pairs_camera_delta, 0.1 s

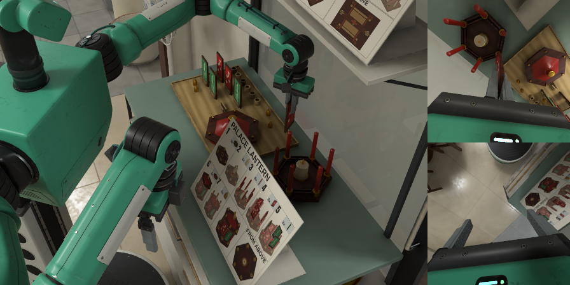R -96 150 932, 2 72 70, 31 -67 68, 110. L 236 -105 1483, 2 72 70, -84 -36 40, 5. Base. Camera 2064, -2 -72 -70

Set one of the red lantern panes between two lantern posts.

R: position x=+0 y=+0 z=+0 rotation rx=+0.1 ry=+0.0 rz=-0.1 | L: position x=+29 y=+19 z=-38 rotation rx=+0.0 ry=+0.5 rz=+0.2 grip=-5 | base forward=+0 left=+0 turn_left=+0.0
